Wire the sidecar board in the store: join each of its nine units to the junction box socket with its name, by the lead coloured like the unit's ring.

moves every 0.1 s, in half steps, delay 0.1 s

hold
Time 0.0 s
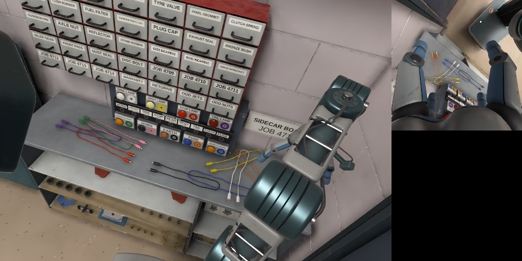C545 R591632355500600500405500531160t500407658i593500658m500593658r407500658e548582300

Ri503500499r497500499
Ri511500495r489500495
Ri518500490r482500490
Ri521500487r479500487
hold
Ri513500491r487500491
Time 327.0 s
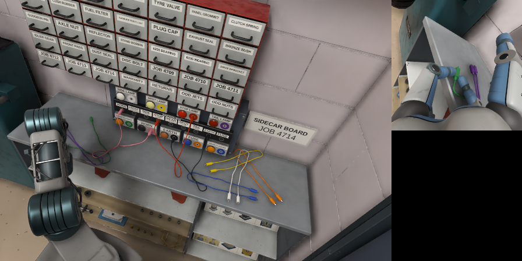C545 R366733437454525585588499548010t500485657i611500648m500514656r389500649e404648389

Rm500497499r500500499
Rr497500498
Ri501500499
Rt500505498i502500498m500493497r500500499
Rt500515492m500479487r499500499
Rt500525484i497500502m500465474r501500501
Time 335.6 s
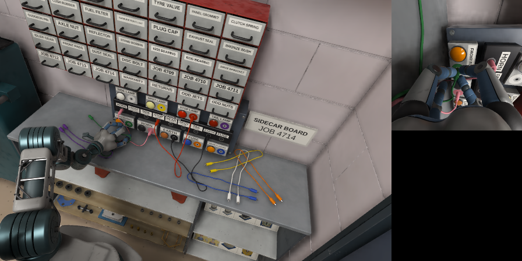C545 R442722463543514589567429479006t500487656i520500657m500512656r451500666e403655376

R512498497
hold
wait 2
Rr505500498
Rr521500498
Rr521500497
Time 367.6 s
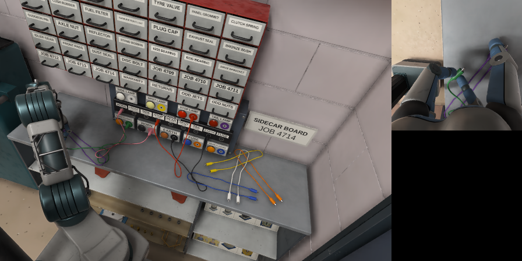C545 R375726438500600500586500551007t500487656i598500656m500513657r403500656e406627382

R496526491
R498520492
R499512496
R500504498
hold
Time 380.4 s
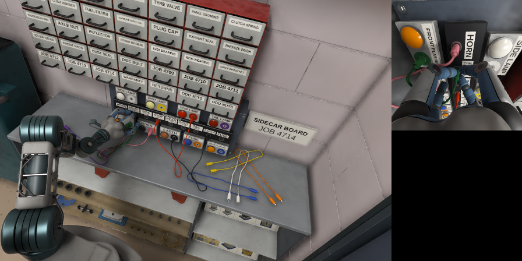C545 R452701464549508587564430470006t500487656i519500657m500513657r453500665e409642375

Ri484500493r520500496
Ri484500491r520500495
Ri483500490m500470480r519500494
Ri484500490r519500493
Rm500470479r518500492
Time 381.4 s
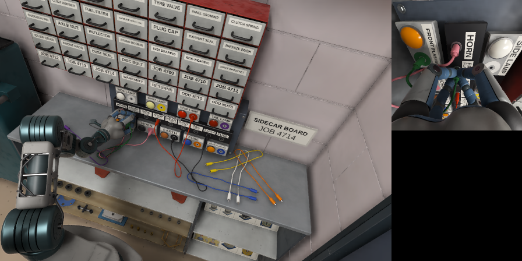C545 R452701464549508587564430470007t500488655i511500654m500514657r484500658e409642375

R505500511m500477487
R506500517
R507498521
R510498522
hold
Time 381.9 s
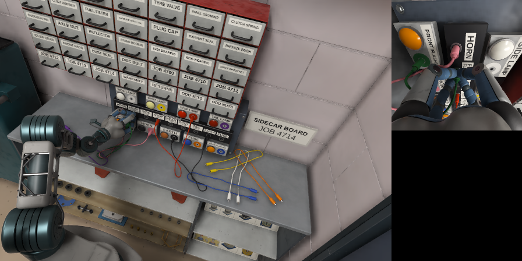C545 R452701466549508587564430470007t500490655i511500654m500515657r484500658e409642376

R506498515
hold
hold
R504498509
R503498505
R502498500
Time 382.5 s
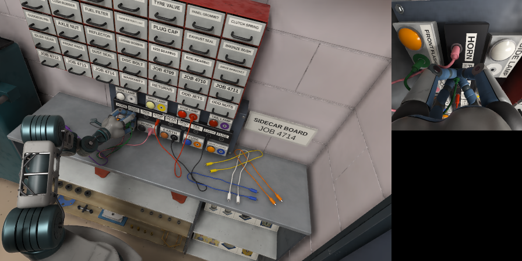C545 R452701466549508587564430470007t500490654i511500654m500515658r484500658e410642376

R503498495
R503498495
hold
hold
Rt500492499i508500500m500508500r493500500
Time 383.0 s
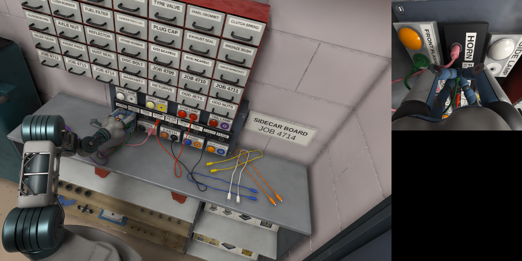C545 R452701466549508587565430470007t500490654i511500654m500516658r484500658e410642376

Rt500489497r492500499
Rt500489497
Rt500486500i508500499m500509500r495500500
Rt500493504i507500502m500505500r499500501
Rt500496505i504500503m500503500r501500501
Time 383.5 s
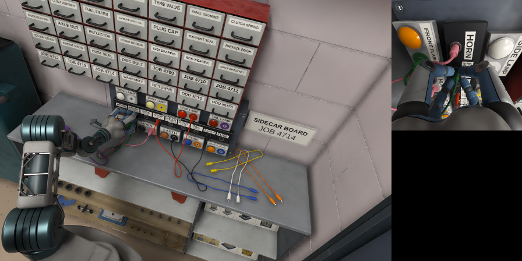C545 R452701465549508587565430470026t500478652i519500654m500524658r477500657e410642375

Rt500500504i501500503
Ri499500502
Rt500500501
Ri499500501
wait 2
B496500500
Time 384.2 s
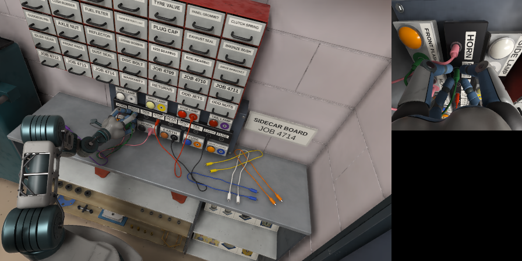C545 R452701465549508587565430470033t500474657i522500657m500527658r478500658e410642375

B486500500
B476500500
B475500500
B485500499
hold
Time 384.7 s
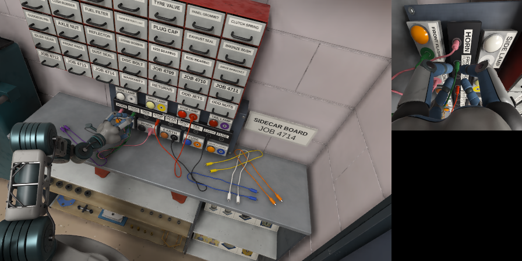C545 R449701456549507587565430470033t500474657i522500657m500527658r478500658e407642367

hold
hold
hold
hold
R496500484
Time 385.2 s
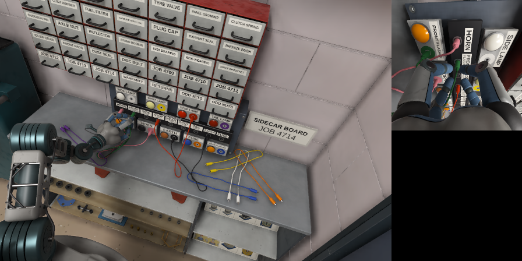C545 R450701456549508587564430469033t500474657i522500657m500527658r478500658e407642366

R491498465
R490488443493498498500
R494476427484496496500
R503460419475492492500
R513448419466488488500
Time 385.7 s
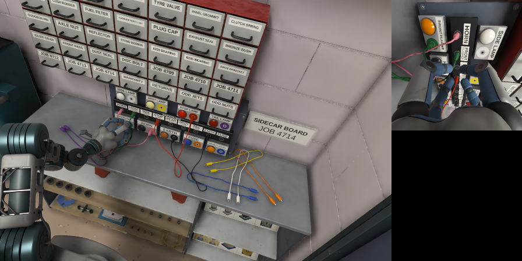C545 R448698443547513587563426477033t500474657i522500657m500526658r478500658e406635359

R536454427464484486500e566382393
R556468443466482488500e582406391
R567476453469482489500e572434390
R573484463469480491500e553462407
R583486476473478490500e543482448
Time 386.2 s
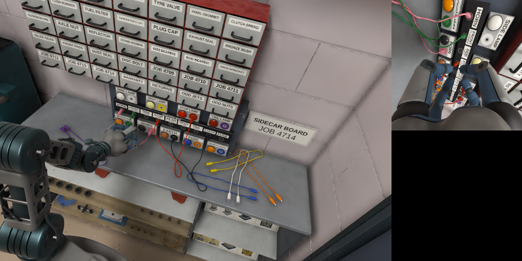C545 R461690427538535586555417509033t500474657i522500657m500527658r478500658e422610334

R596490487477476491500e541496490
R613492489475474492500e552506512
R626492483473470490500e570508524
R635498479470470489500
R640502482470472489500
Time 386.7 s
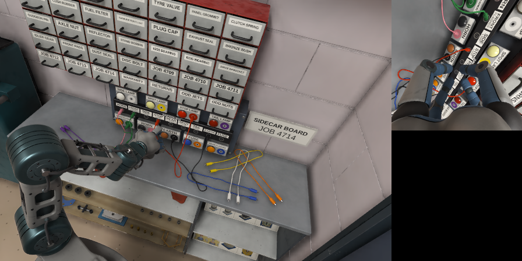C545 R489689422523553582542419540033t500474657i522500657m500527658r478500658e435609330

R638502483470472489500
R635502481470472489500
R635502481471472491500
R634504483471472491500
R632508486470472489500
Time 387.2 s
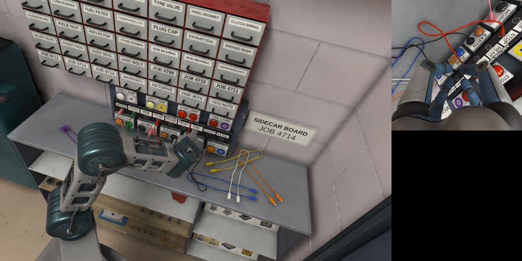C545 R525690417509572569520431570033t500474657i522500657m500527658r478500658e463613340

R630514491470470489500
R613538507469466491500
R593562525469460493500
R561576539472460495500
R533578543479466497500
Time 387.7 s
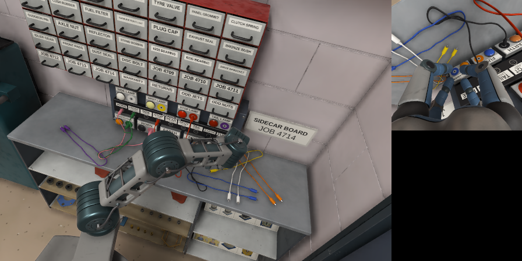C545 R554700418496589546488454588033t500474657i522500657m500527658r478500658e498626351

R514566542485474498500
R508552533487480499500
R505536521491486498500
R504522516496492499500
R500510508
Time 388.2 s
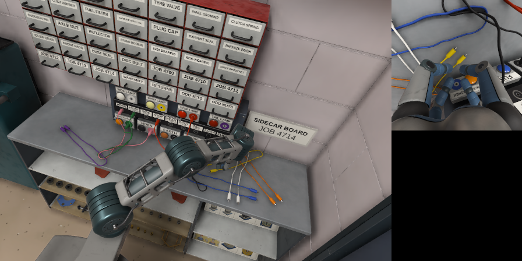C545 R558716426489594533469466589033t500474657i522500657m500527658r478500658e513639362

hold
hold
R500498500
R500500500t500504501i530500507m500495500r470500506
R493508504i602500481r398500481
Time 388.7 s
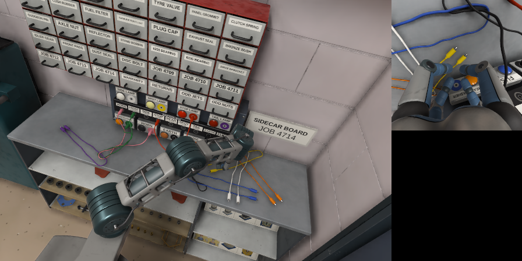C545 R558716427488594532469466589032t500475657i526500659m500526658r474500659e514641363

R485518506t500505500m500494500r402500479
R482524509498502499500t500503499m500496499
R482524509498504499500t500510496i523500485m500486494r477500485e474510511
R480526509500504498500t500504499i508500493m500495498r492500493e474512511
R481526507500504498500t500507497i499500501m500489495r501500500
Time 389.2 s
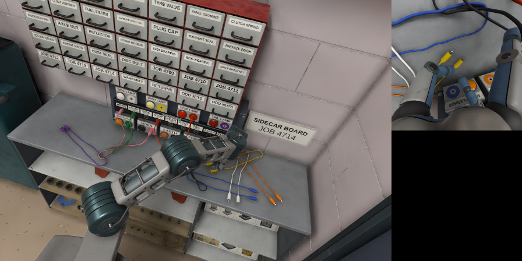C545 R554721429489594532470466589013t500483656i620500641m500516655r379500641e510642365

R487526505t500496502i504500497m500505503r497500497
R493522504498502500500
R496522501498502500500
R498520500
R500520500500502500500
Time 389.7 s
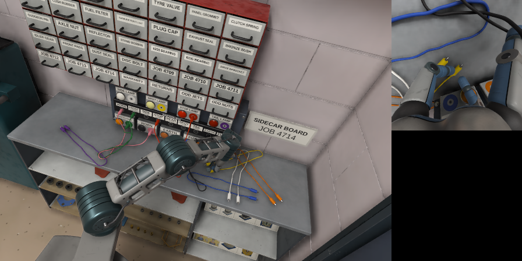C545 R551728430490595531472467590018t500481657i624500638m500518657r377500638e507644367

R500516500
R500510500
hold
hold
Rt500501502m500495500
R500506500500500500500t500502501
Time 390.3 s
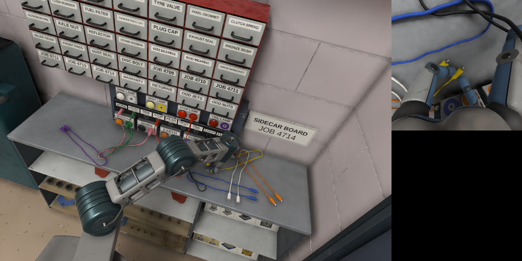C545 R551730430491595531473468591016t500484656i624500638m500518657r376500638e507645367

Rt500502501m500495500
Rt500503501m500495500
Rt500503501m500500499
Rt500499500m500498499
R498502500t500502499i499500501m500492497r502500502
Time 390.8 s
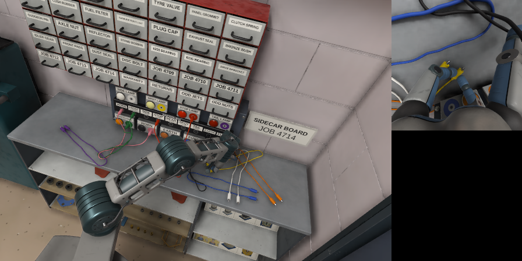C545 R551731430491595531473468591006t500489657i624500638m500514658r376500638e506645367

Rt500503498i495500505m500489496r505500504
Ri493500506r507500506
Rt500504498i493500506r507500505
Ri493500506r507500505
Ri493500505r507500505
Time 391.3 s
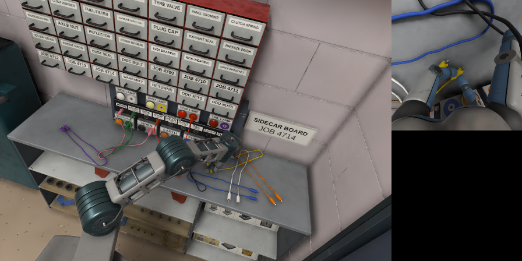C545 R551731430491595531473468591005t500489657i618500644m500513658r383500644e506645367

Ri494500504r506500504
hold
R498502492i495500504r505500503
R493502481i493500504r504500503
R488502468
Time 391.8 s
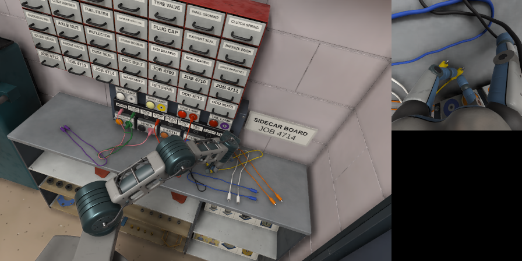C545 R551731429491595531473467591005t500489657i611500649m500513658r390500648e506645367

R484502459i499500501r503500502
R484502461i497500501r505500503
R488502470
R493502481i499500500
Ri498500501
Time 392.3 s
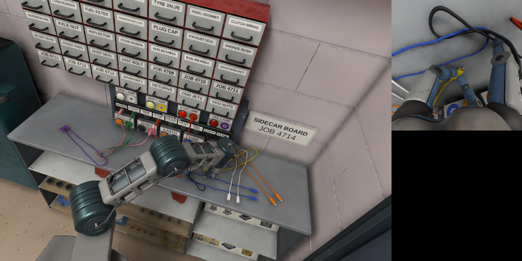C545 R548730421491594532473467591004t500490656i604500652m500513658r396500652e502641362

hold
hold
hold
Rt500502499i501500499m500492496r499500499
Rt500499500i510500494m500497498r490500494
Rt500495501i517500489m500502499r485500491
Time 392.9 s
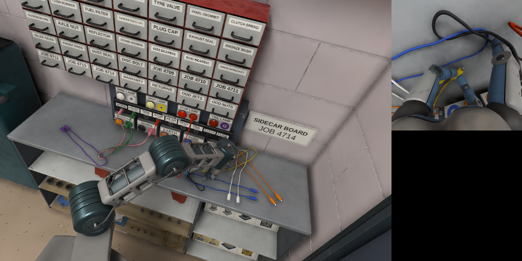C545 R548730420491595531473467591004t500489656i603500653m500513658r397500653e501640362

Rt500495501i517500488m500504500r481500487
Rt500495501i516500487m500504500r486500489
Rt500495501i512500489m500503500r492500493
R498502500498500499500i509500491m500501500
R499502502493498498500t500495502
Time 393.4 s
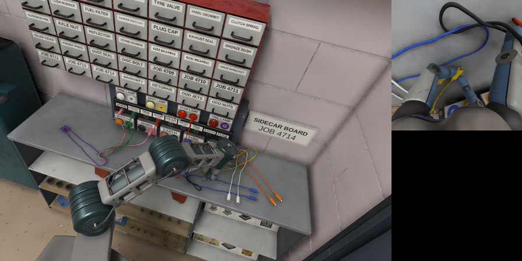C545 R548731420491595531473468591012t500486656i625500637m500517657r377500639e501640362

R499504504486494495500t500495502
R499506504480492493500t500495502i501500499
R498506507475492492500i499500501
R498508507475492492500t500494503i496500503
R499508506480494493500i496500504
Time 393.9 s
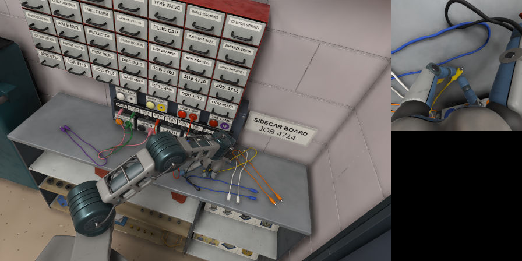C545 R547731420495599515466484593013t500485656i628500634m500517657r376500638e498642369

R499508504486496495500t500494503i497500503
R499508502493498498500t500494503
Ri499500501
Rt500493503
hold
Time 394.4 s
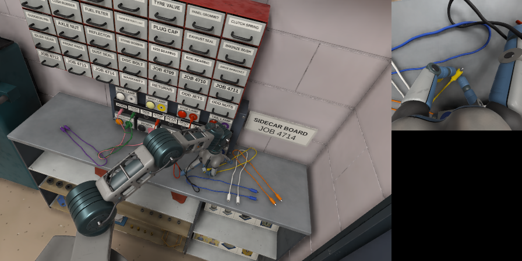C545 R547731421498600507464493593013t500484657i624500638m500517657r376500638e497643372

Rt500493504
Rt500502502m500495500
Rt500503501
Rt500505500m500495500
Rt500503499m500495498
Rt500507496i496500504m500487493r504500504
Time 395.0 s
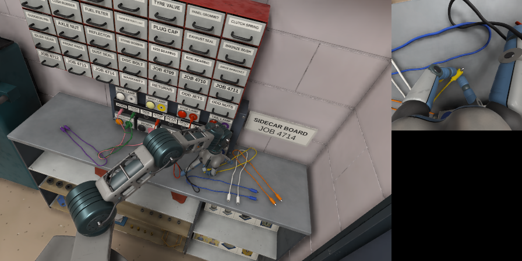C545 R547731420498600507464493593009t500488658i624500638m500515659r376500638e497643372

Rt500512494i493500506m500480489r507500506
Rt500513493m500479488
Rt500512494i493500505r507500505
Ri493500505r507500505
Ri493500505r507500505
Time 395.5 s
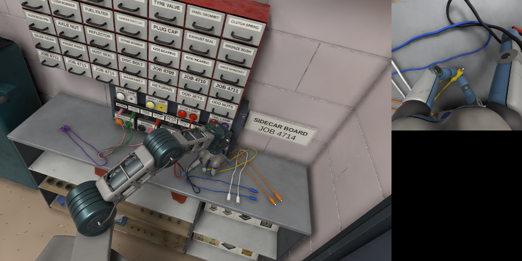C545 R547731421498600507464493593006t500489657i617500644m500514658r383500644e497643372

Ri493500505r507500505
Ri493500505r507500505
Ri493500504r507500504
Ri493500504r507500504
Ri493500504r506500504
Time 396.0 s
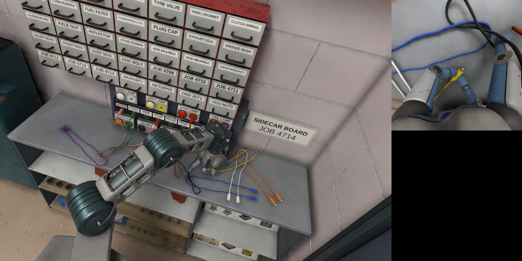C545 R547731421498600507464493593006t500489657i607500651m500514658r393500651e497643372

Ri493500504r507500503
hold
Rr501500500
Rr502500501
R499504502
R499494496
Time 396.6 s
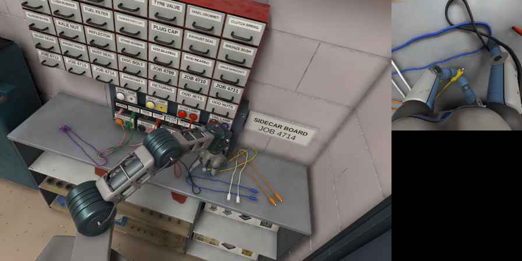C545 R547731421498600507464493593006t500489657i599500656m500514658r401500655e497643372

R501482489
R520474481500500500500
R543474473500502500500e523504486
R572478466500504500500
R586480458500510500500
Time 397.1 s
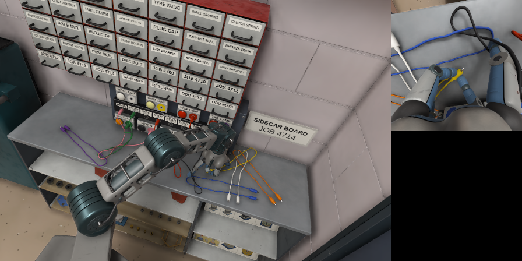C545 R551727417498600507464493593006t500488657i598500656m500514658r403500656e498642370

R584482455499524502500
R567484455499542502500
R538486462499558502500
R515490469497568503500
R503490472496572501500
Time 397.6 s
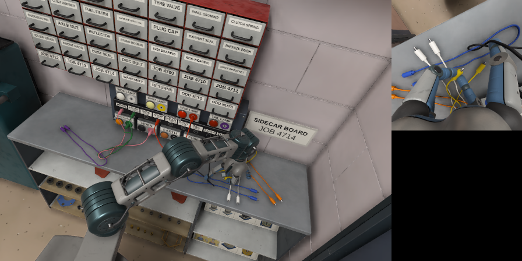C545 R570722406498600506493494600006t500488657i598500656m500514658r403500656e511643364

R502492473496574501500
R498492474497574503500e490494492
R494496477497574503500
R483502482497574503500
R470506489499574502500
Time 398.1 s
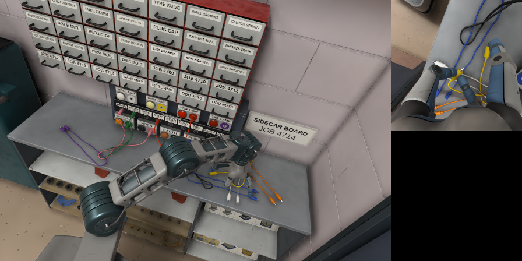C545 R570720399499600504558498581006t500488657i598500656m500514658r403500656e509640362

R465508490498574500500
R463510491498574500500
R461510491498574500500
R461510491496574501500e463494501
R464508495496570501500
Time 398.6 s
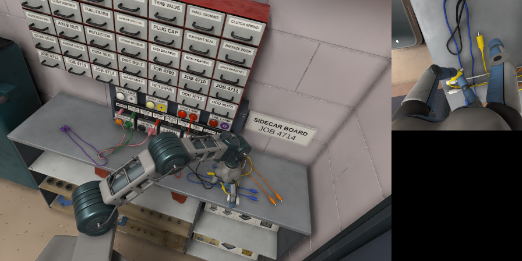C545 R561723396500600502597499525006t500488657i598500656m500514658r403500656e500636361

R468510494498562500500
R473510492498552500500
R478510493498540500500
R486518493500524500500
R492526492500510500500
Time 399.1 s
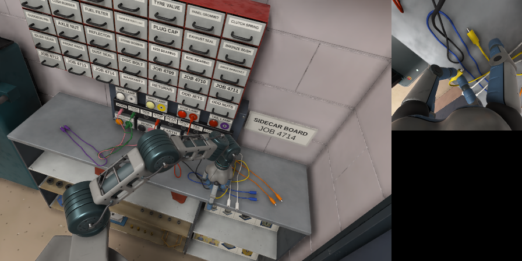C545 R552726394501600500595499470006t500488657i598500656m500514658r403500656e493635361

R496526491500504500500
R498522492
R499512496
R500504500
hold
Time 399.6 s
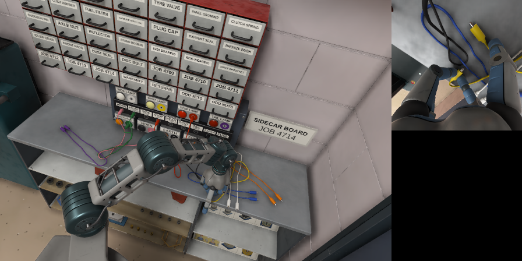C545 R552731392501600500594499467006t500488657i598500656m500514658r403500656e493636361

hold
R499500496517500494500
R499500494534500488500t500510495m500484491
R496500491542500486500t500508496m500486493
R496502493544500487500t500506497m500488494
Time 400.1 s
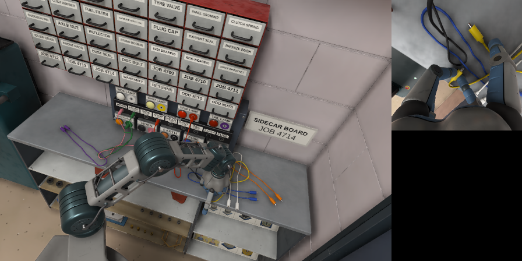C545 R552731391506599515594499467007t500488657i598500656m500514658r403500656e490632352

R496502493544500487500m500490495e485494440
R497502495544500485500t500505498i501500499m500491496r498500499
R497504495544498485500i503500498m500492496r496500498
R499506494544500485500t500505498i505500497r494500497
R499508494544500485500t500504498i506500497m500492497r493500496
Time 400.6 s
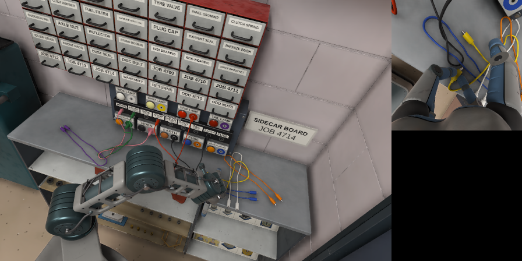C545 R551731391517586548595499468007t500488657i599500655m500514658r402500655e488631341

R497510495544500485500i506500497m500493497r493500496
R499510494544500485500i506500497r494500497
R499512494544500485500i505500497r495500497
R499514494544500485500e552568450
R499516496542500486500i503500498r498500498e563578454
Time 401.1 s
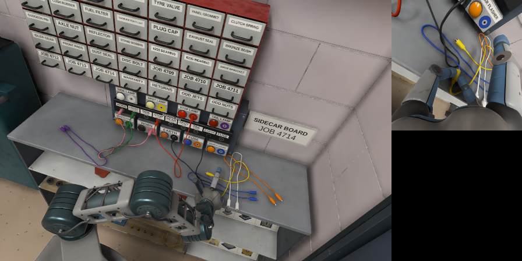C545 R551732391527557577595499467007t500488657i607500651m500514658r392500651e495641328

R500518498542500488500r498500499e557598455
R499518496540500488500m500494497e543608458
R500516498525500492500i501500499e527576477
R500512500509500496500
hold
